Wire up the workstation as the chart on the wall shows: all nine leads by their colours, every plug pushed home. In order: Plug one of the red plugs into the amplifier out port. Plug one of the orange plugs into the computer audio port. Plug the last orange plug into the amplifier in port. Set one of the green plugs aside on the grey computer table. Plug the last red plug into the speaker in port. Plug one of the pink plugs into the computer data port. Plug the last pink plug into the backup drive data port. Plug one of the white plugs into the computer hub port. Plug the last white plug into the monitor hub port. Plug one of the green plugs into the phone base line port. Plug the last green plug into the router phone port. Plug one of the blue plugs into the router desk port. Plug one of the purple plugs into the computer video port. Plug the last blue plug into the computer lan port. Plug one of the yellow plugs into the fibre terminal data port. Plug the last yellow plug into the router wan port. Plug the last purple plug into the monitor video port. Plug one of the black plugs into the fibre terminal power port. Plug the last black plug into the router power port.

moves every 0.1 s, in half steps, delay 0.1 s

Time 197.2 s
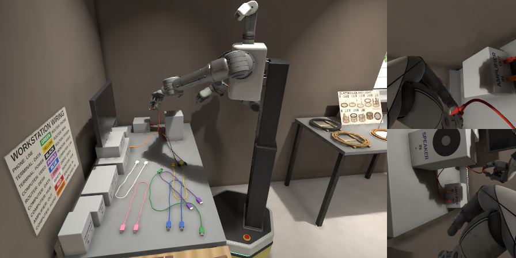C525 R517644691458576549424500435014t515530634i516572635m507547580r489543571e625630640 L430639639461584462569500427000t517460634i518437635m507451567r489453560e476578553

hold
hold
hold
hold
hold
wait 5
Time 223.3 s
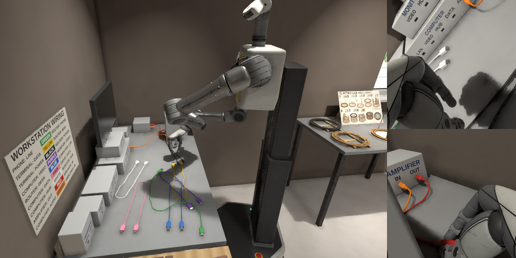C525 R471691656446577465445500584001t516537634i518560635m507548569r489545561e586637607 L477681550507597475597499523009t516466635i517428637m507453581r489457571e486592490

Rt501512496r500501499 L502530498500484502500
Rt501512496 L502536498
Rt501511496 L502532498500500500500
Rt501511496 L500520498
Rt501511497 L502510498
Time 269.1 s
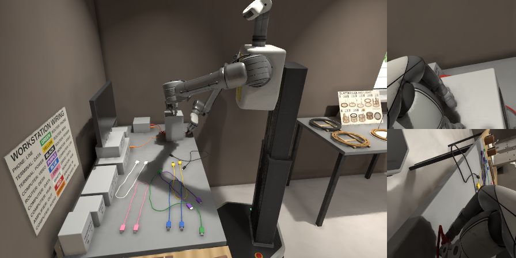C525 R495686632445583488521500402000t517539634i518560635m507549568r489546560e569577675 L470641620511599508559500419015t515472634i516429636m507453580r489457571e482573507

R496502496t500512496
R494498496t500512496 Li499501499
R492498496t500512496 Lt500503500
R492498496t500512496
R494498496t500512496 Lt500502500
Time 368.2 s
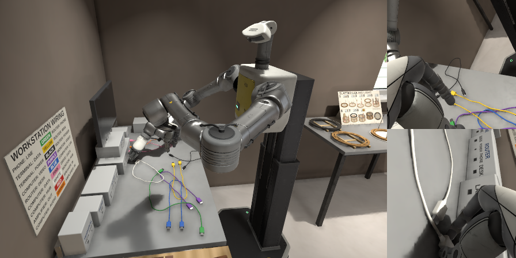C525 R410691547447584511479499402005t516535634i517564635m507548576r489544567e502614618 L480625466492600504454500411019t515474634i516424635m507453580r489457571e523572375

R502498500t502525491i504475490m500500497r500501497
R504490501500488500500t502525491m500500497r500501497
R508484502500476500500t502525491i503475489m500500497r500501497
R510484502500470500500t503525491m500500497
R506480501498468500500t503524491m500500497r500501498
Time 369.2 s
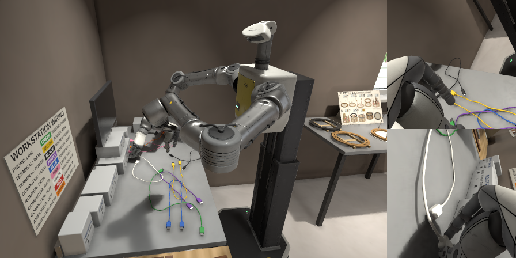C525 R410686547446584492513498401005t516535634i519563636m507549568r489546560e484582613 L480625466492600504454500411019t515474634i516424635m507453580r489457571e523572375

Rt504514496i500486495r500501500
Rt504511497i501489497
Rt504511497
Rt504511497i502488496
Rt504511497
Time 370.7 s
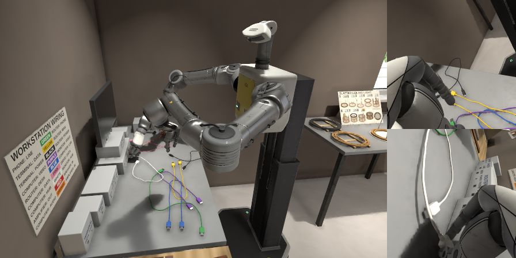C525 R408686547447584490514497401005t516535634i517564635m507549567r489547560e481580608 L480625466492600504454500411019t515474634i516424635m507453580r489457571e523572375

Rt505525491i505475490
R500498498
R506498499
R510498500
R508500500
Rt504518494i503482493
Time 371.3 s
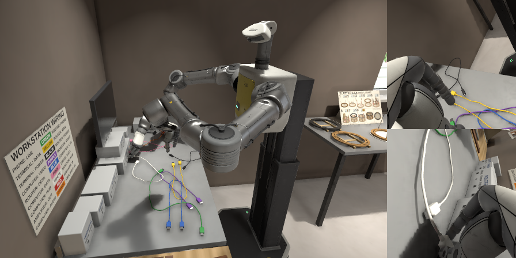C525 R409686547447584490514498401005t516535634i517564636m507549567r489547560e482580610 L480625466492600504454500411019t515474634i516424635m507453580r489457571e523572375

R503498496t503511497i502489496
R498498498t503511497
R496498497t503511497i502488496
R495498497t503512497i502487496
R492498498t503515496i502484495
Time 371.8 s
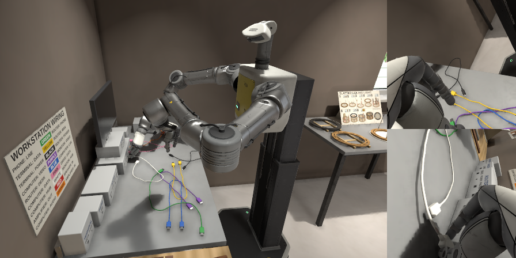C525 R409686547447584490514498401006t516535634i517565636m507549567r489547560e481580609 L480625466492600504454500411019t515474634i516424635m507453580r489457571e523572375

R492498498t504518494i503482493
Rt504520493i504480492
Rt504523492i504478491
Rt505525491i504476490
hold
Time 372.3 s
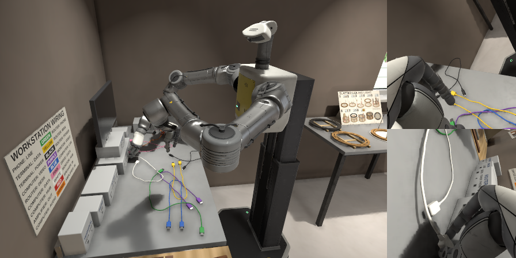C525 R408686547447584490514498401005t516535634i518564635m507549567r489547560e481580608 L480625466492600504454500411019t515474634i516424635m507453580r489457571e523572375

Rt506536483i507466482m500500501r500499500
R498498500496500501500t507541479i509461478
R500496500t507541479i509460477
Rt507541479
Rt507540479m500500499
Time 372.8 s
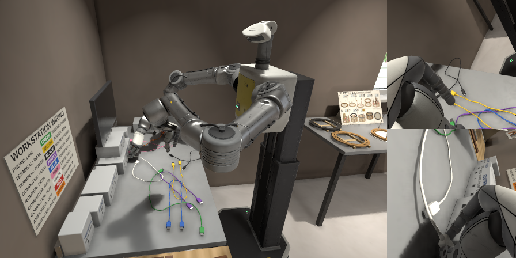C525 R408686547447584489514496401004t516536633i517564635m507549568r489546560e481580608 L480625466492600504454500411019t515474634i516424635m507453580r489457571e523572375

Rt507540479i509459476
R498498498t507540479
R496498497t507540479
R495498497t506540479
R493498496t506540479
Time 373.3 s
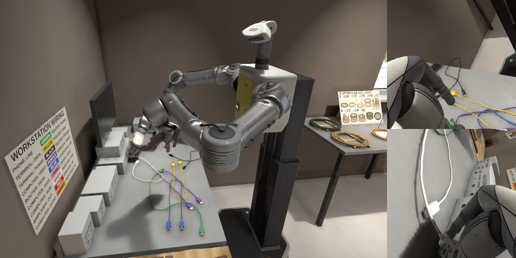C525 R408686547447584489514496401004t516537633i517564635m507549567r489546560e481580608 L480625466492600504454500411019t515474634i516424635m507453580r489457571e523572375

R493496496t506539480
Rt506539480
R495498497t506539480
Rt506539480
Rt506539480
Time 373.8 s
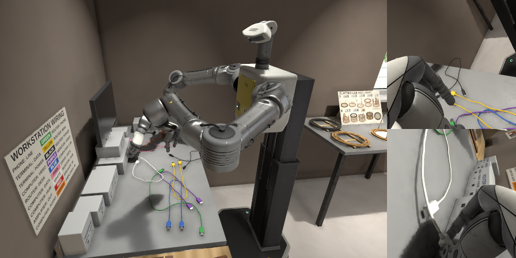C525 R407686547447584489514496401004t516537633i517565635m507549567r489546560e481580608 L480625466492600504454500411019t515474634i516424635m507453580r489457571e523572375

Rt506539480
Rt506539480
R493498496t506539480
Rt506539480
R491498496t506539480
R489498496t506539480
Rt506539480
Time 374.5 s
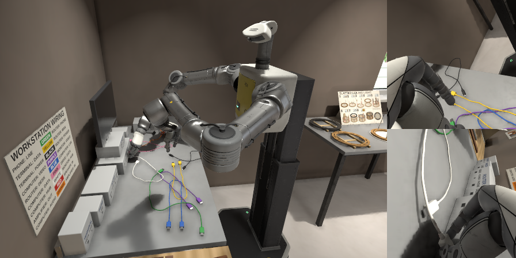C525 R407686547447584489514496401004t516537633i517565635m507549567r489546560e481580607 L480625466492600504454500411019t515474634i516424635m507453580r489457571e523572375

Rt506539480
R495498497t506539480
Rt506540480
Rt506539480
Rt506539480
R495498497t506539480
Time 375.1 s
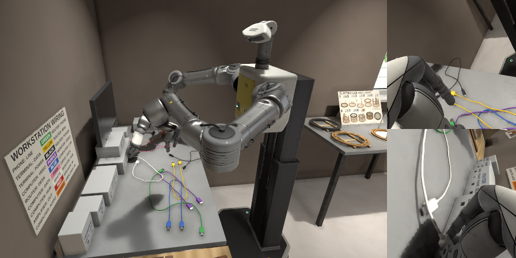C525 R406686547447584489514496401004t516537633i517564635m507549567r489546560e480580607 L480625466492600504454500411019t515474634i516424635m507453580r489457571e523572375

R491498494t506539480
R489498494t506539480
Rt506540480
R489498496t506540480
Rt506540480
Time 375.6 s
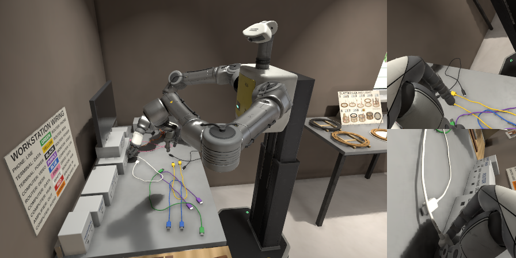C525 R406686547447584489514496401004t516536633i517564635m507549567r489546560e480580606 L480624466492600504454500411019t515474634i516424635m507453580r489457571e523572375

R491498496t505540480
R497498495t505540480
R501498496t505540480
R503498496t505540479
R505498497t505540479
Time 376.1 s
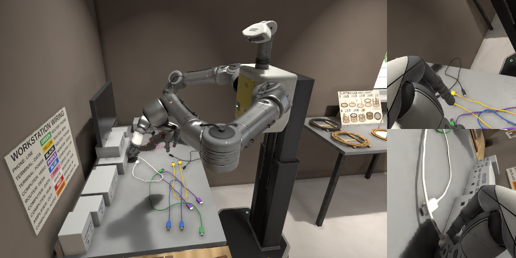C525 R406686547447584489514496401004t516536633i517564635m507549567r489546560e480580607 L480625466492600504454500411019t515474634i516424635m507453580r489457571e523572375

Rt505540479
Rt505540480
Rt505540480
Rt505540479
Rt505540479
R507498497t505540479
Rt505540479
Rt505540479
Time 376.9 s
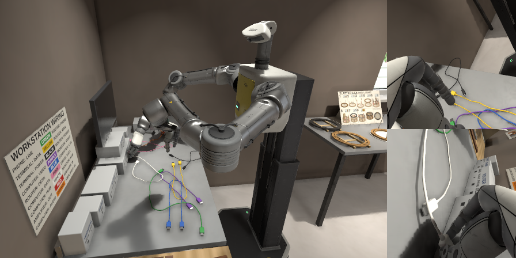C525 R406686547446584489514496401004t516536633i517564635m507549567r489546560e481580608 L480625466492600504454500411019t515474634i516424635m507453580r489457571e523572375

Rt505540479
Rt505540479
Rt505540479
Rt502522492i504477491
Rt500501500i500499500
R506498499t500499500i500501500
hold
Rt500501499i500500499
Rt500500499i500501499
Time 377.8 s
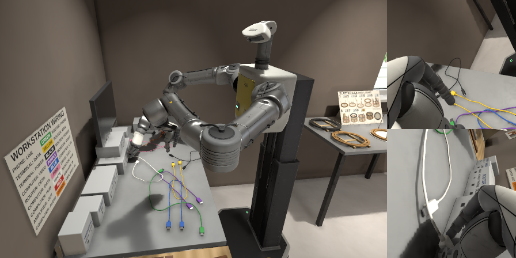C525 R407686547446584489514496401008t516533634i517566636m507548567r489546560e481580608 L480625466492600504454500411019t515474634i516424635m507453580r489457571e523572375

Rt500497500i500505500m500500501r500500501
Rt499493500i500509500m500500502r500498505
Rt499493500m500499507r500499506
Rt499496500r500499506
Rm500500507r500499506
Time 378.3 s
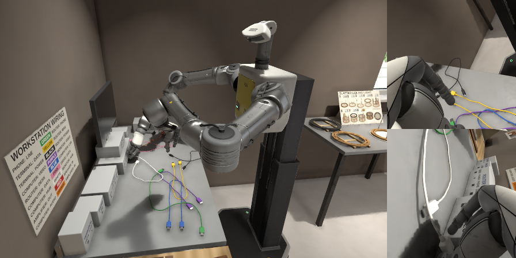C525 R407686547446584489514496401019t515526634i517575635m507547573r489545566e481580608 L480625466492600504454500411019t515474634i516424635m507453580r489457571e523572375

Rm500500506
Rm499500505r500499503
hold
R506490499
R512476500m500500501
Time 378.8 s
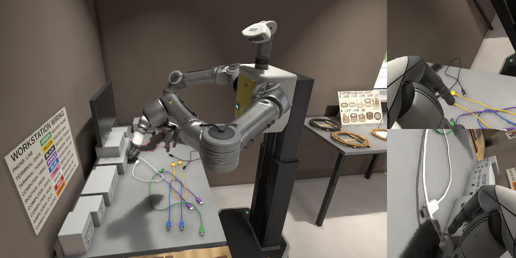C525 R407685547446584489514496401020t515526634i517576635m506547580r489543571e481580609 L480625466492600504454500411019t515474634i516424635m507453580r489457571e523572375

R516462499500506500500
R521452496500518500500i499499500
R522448490500524500500
R516452493500528500500e567588559
R507460495500534500500e555588530
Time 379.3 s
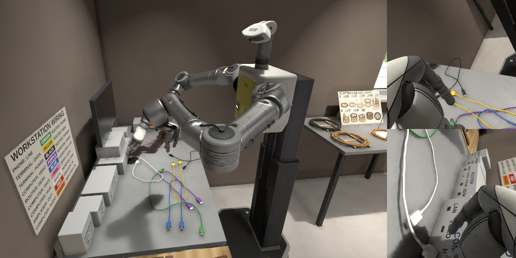C525 R411674546446584498498496400019t515526634i516576635m507547580r489543571e494590625 L480625466492600504454500411019t515474634i516424635m507453580r489457571e523572375

R504464491500538502500
R505460487502546502500
R505456485502554502500
R506456483500556502500
R508460481502556502500
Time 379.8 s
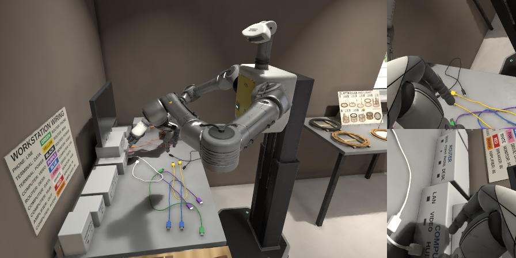C525 R412664545450584520460497409019t515526634i516576635m507547580r489543571e503607625 L480625466492600504454500411019t515474634i516424635m507453580r489457571e523572375

R509464477502556500500
R510474473502556500500
R510496471502556500500
R510520473502556500500e481542412
R507532477504556501500
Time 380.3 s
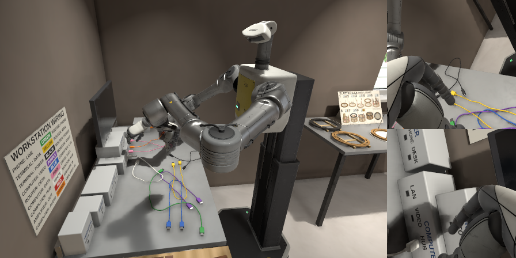C525 R415660541468585542419498442019t515526634i516576635m507547580r489543571e501620610 L480625466492600504454500411019t515474634i516424635m507453580r489457571e523572375

R506536479504556501500
R504540480502554500500
R504542482502552500500
R503542484502548500500
R503540484502542500500
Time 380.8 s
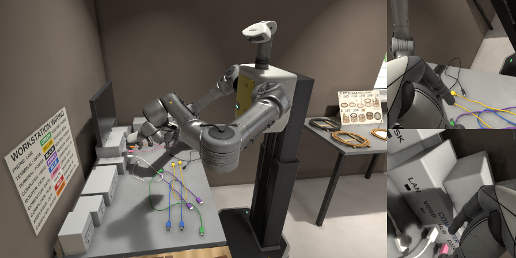C525 R417671538494584554401500490019t515526634i516576635m507547580r489543571e499630587 L480625466492600504454500411019t515474634i516424635m507453580r489457571e523572375

R503534486502534500500
R502526490502524500500e492496451
R501512494
R503502496500502502500
hold
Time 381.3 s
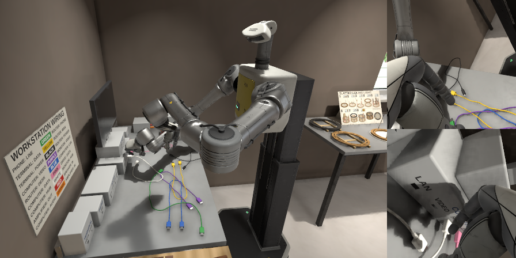C525 R418678536507584554401500513019t515526634i516576635m507547580r489543571e498631573 L480625466492600504454500411019t515474634i516424635m507453580r489457571e523572375

hold
hold
hold
R498498502
hold
hold
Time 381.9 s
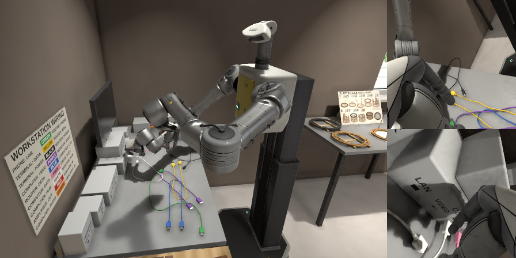C525 R418678536507584554401500513019t515526634i516576635m507547580r489543571e498631572 L480625466492600504454500411019t515474634i516424635m507453580r489457571e523572375

R502524500500504500500
R500550500500506500500
R500552500
R502542500
R504532501
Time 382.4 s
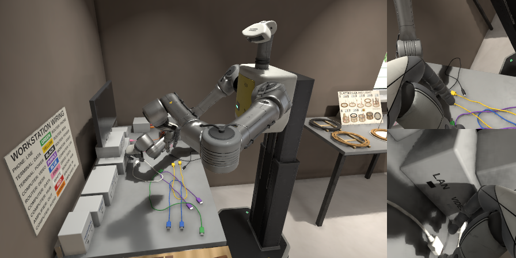C525 R417687536509584554401500516019t515526634i516576635m507547580r489543571e499632569 L480625466492600504454500411019t515474634i516424635m507453580r489457571e523572375

R504522501
R502510502498500500500
R502504502
hold
hold
R502498502i500499500
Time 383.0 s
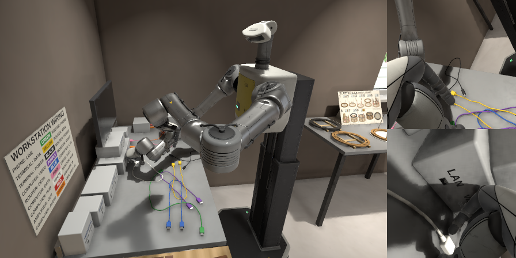C525 R417691536509584554401500516019t515526634i516575635m507547580r489543571e500633567 L480625466492600504454500411019t515474634i516424635m507453580r489457571e523572375

R502498502500502500500t500503500i500495500
hold
Rt500503501i500495500
Rt501503501i501494500
Rt501503500i501494500
Rt501505500i501494500
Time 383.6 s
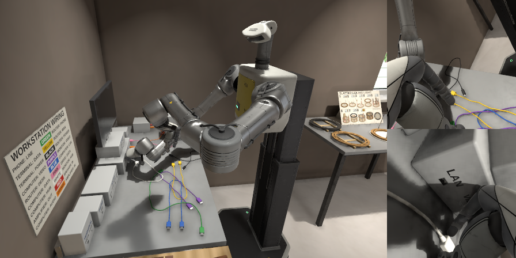C525 R417691536509584554401500517012t515530635i516570636m507547580r489543571e500633566 L480625466492600504454500411019t515474634i516424635m507453580r489457571e523572375

Rt501505500i501493500
Ri501493500
Rt500500499
Rt501509497i502488496m500500499r500500499
Rt502519494i504480492m500500496r500500497
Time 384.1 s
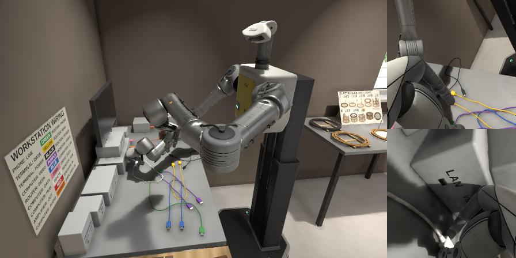C525 R417691536509584554401500517007t516533634i517566637m507547580r489543571e500633566 L480625466492600504454500411019t515474634i516424635m507453580r489457571e523572375

Rt503527490i505474488
Rt503526490i504475489m500500497r500500497
R504498501t503526490m500500497r500500497
R504484503t502523492i504478491m500500497r500500497
R504466503500498500500t503525491i503475489m500500497r500501497
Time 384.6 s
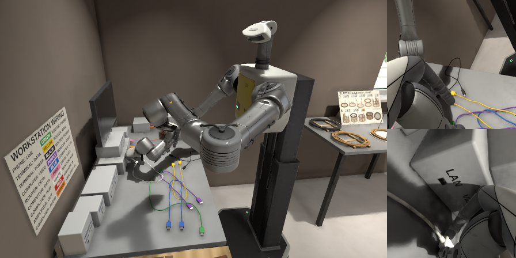C525 R417691536509584554401500517004t516535634i519564636m507548576r489543567e500633567 L480625466492600504454500411019t515474634i516424635m507453580r489457571e523572375

R506432511500492500500t502522492i501478490m500500497r500501497e490488541
R512404519500482500500t502520494i503481493m500500497r500501497e489486565
R518388530500474500500t503522492i504479491m500500497r500501497e494482580
R523384535500468500500t503525491i504476490m500500497e496476587
R523382537500462498500t503526490i505475489m500501497r500501499e496470589
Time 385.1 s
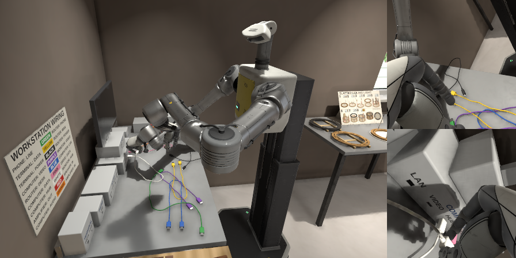C525 R419672539502584554400499504005t516535634i517564636m507548571r489545562e499631581 L480625466492600505454500411019t515474634i516424635m507453580r489457571e523572375

R525384538500460498500t503526491r500502499e498464589
R528386545500458498500t503525491i496474488e503458595
R532392554500454498500t504525490i505475489e513452603
R541404568500452498500e529446616
R547414579500452498500
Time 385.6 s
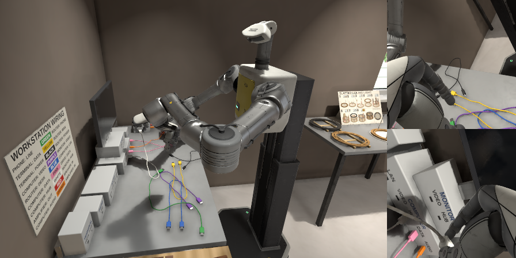C525 R426641551481584551406499465005t516535634i517564636m507549568r489547560e501621608 L480625466492600505454500411019t515474634i516424635m507453580r489457571e523572375

R554432593500450498500
R559448602500448500500
R559462608500448500500
R551470600498450498500
R507484557498450498500
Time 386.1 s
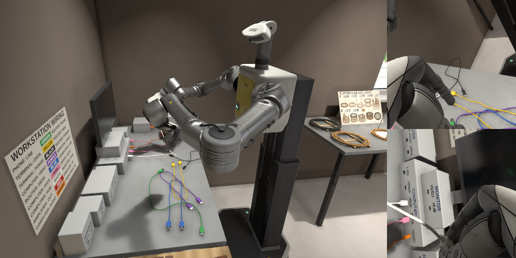C525 R439625575459583537433500426005t516535634i517564636m507549568r489547560e524601646 L480625466492600504454500411019t515474634i516424635m507453580r489457571e523572375

R456500503498450500500
R425512460498450500500
R413520435500452500500
R415524425500456500500
R422532425498458502500
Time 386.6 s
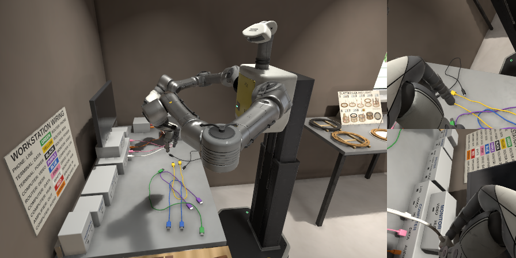C525 R427626574448584515473501404005t516535634i517564636m507549568r489547560e523588650 L479625466492600504454500411019t515474634i516424635m507453580r489457571e523573375

R431548431498460502500
R439568440498462502500
R456582456500470502500
R473586474500478502500
R484570487500488500500
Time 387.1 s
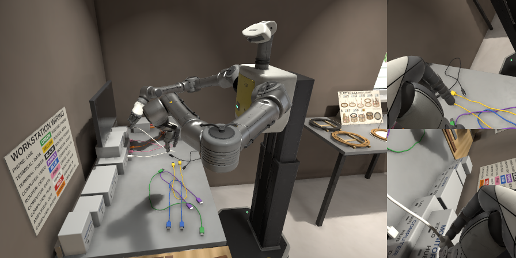C525 R409642557446584496508500400005t516535634i517564636m507549568r489547560e504595633 L480625466492600504454500411019t515474634i516424635m507453580r489457571e523572375

R491552494500496500500
R495546497
R495548497t504522492i504478491
R495544497t503514496i503486495
R495536497t503512497i502489497
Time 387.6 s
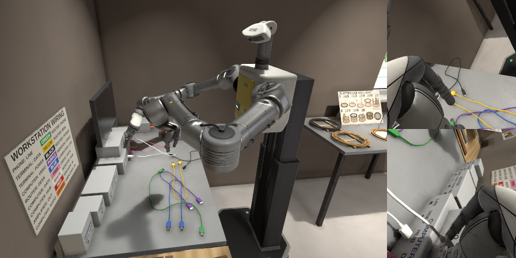C525 R406659554446584492514500401005t516535634i517564636m507549568r489547560e501603626 L480625466492600504454500411019t515474634i516424635m507453580r489457571e523572375

R496520499
R498508498i501488496
hold
R502498500
hold
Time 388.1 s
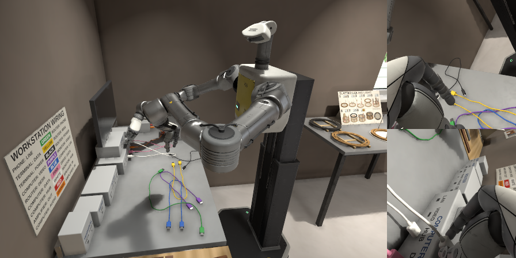C525 R404665554446584492514500401006t516535634i517565636m507549568r489547560e501606624 L480625466492600504454500411019t515474634i516424635m507453580r489457571e523572375

R502498500
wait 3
R504496499
hold
R502498498
hold
hold
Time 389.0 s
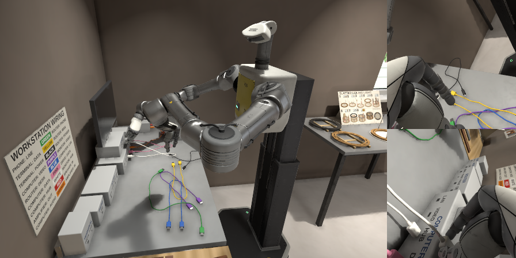C525 R404665554446584492514500401006t516535634i517565636m507549568r489547560e501606624 L480625466492600504454500411019t515474634i516424635m507453580r489457571e523572375

hold
R500498500498500500500
R496498499496502499500
R492498498496502499500
R492498498
R494498499
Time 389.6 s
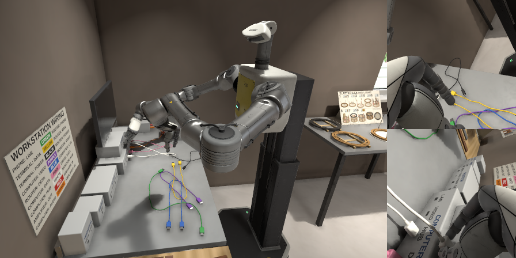C525 R403665554447584491513498401006t516535634i517565636m507549568r489547560e500606623 L480625466492600504454500411019t515474634i516424635m507453580r489457571e523572375

R492498498t503515495i502486495
Rt503518494i502483494
Rt503520493i503481493
Rt504522492i504478491
Rt504524491i504476490
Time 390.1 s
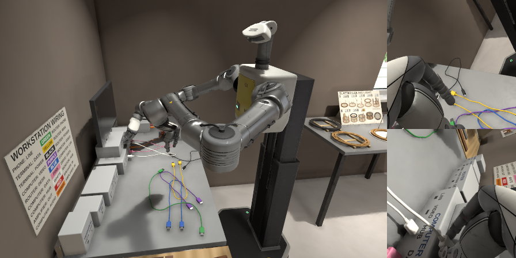C525 R402665554447584491513498401005t516535634i517564636m507549568r489547560e500606622 L480625466492600504454500411019t515474634i516424635m507453580r489457571e523572375

Rt505530487i506470486
Rt506540480i508461478
R496496497t507542479i509459477
R493496496t507541478i509459476
R491496494t507541479
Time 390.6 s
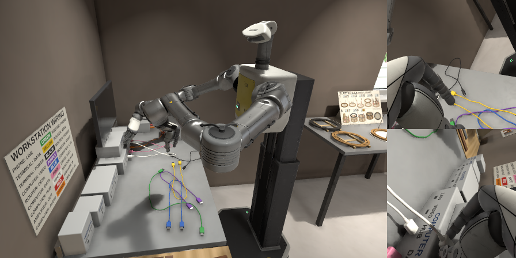C525 R402665554447584491513498401004t516537634i517565636m507549568r489547560e499606622 L480625466492600504454500411019t515474634i516424635m507453580r489457571e523572375

R487498493t506541479
R485498495t506540479
R483498494t506541479
R481498494t505540479i509458475
Rt505540479
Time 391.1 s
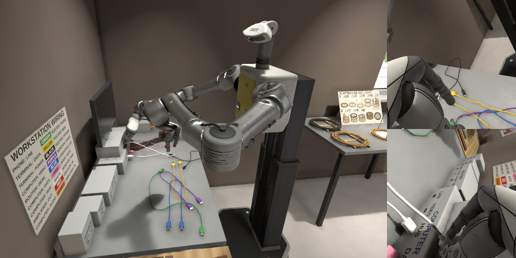C525 R400665554447585491513498401004t516536634i517564635m507549568r489547560e498606620 L480625466492600504454500411019t515474634i516424635m507453580r489457571e523572375

Rt506541479
R495500495t505541479
R501500496t505541479
R503500496t505541479
R505500497t506541479
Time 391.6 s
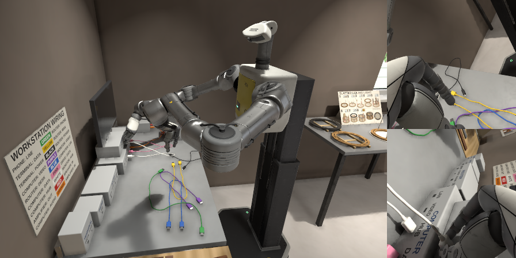C525 R400665554447584491513498401004t516536634i517564635m507549568r489547560e498606620 L480625466492600504454500411019t515474634i516424635m507453580r489457571e523573375

Rt506541479
Rt505541479
Rt505541479
Rt505541478
Rt504532486i507467484
R505498497t501511497i502488496
Rt500499500i500501500
hold
Ri500501500
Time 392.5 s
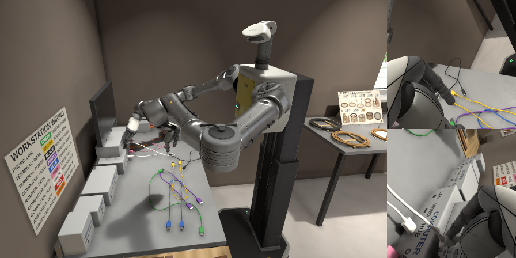C525 R401665553447584491513498401007t516534634i517565636m507549568r489547560e499606621 L480625466492600504454500411019t515474634i516424635m507453580r489457571e523572375

R502498498t500501500i500501500
Rt500499499i500503499
Rt499495499i499506499m500499503r500499503
Rt499492499i500509500m500498505r500497507
Rt499494500i500506500m500499508r500497507
Rt500498501m500500505r500498507
